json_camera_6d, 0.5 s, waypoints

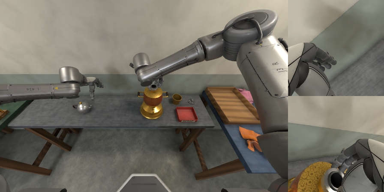R 60 -63 660, 0 70 72, 74 -49 47, 46, tips 14 21 134, 26 82 136, 6 84 135, -11 78 131. L -318 -27 692, 0 69 72, -10 72 -69, 104, tips 9 10 133, 25 -112 134, 7 -113 136, -11 -113 131. Base. Head 0 46. Camera 683, 0 -69 -72
{"right": {"position": [0.060, -0.063, 0.660], "rotation": [-0.676, -0.527, 0.515, 0.737, -0.486, 0.471], "gripper": 0.046, "thumb": [0.014, 0.021, 0.134], "index": [0.026, 0.082, 0.136], "middle": [0.006, 0.084, 0.135], "ring": [-0.011, 0.078, 0.131]}, "left": {"position": [-0.318, -0.027, 0.692], "rotation": [0.995, 0.070, -0.072, -0.100, 0.716, -0.690], "gripper": 0.104, "thumb": [0.009, 0.010, 0.133], "index": [0.025, -0.112, 0.134], "middle": [0.007, -0.113, 0.136], "ring": [-0.011, -0.113, 0.131]}, "base": [0.000, 0.000, 0.000], "head": [0.000, 0.800]}

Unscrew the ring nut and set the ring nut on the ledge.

{"right": {"position": [0.061, -0.060, 0.659], "rotation": [-0.950, 0.218, -0.222, -0.311, -0.683, 0.661], "gripper": 0.031, "thumb": [0.015, 0.046, 0.128], "index": [0.024, 0.065, 0.132], "middle": [0.007, 0.075, 0.133], "ring": [-0.011, 0.077, 0.131]}, "left": {"position": [-0.318, -0.028, 0.692], "rotation": [0.995, 0.071, -0.070, -0.100, 0.716, -0.691], "gripper": 0.104, "thumb": [0.009, 0.010, 0.133], "index": [0.025, -0.113, 0.136], "middle": [0.007, -0.113, 0.136], "ring": [-0.011, -0.113, 0.131]}, "base": [0.000, 0.000, 0.000], "head": [0.000, 0.800]}
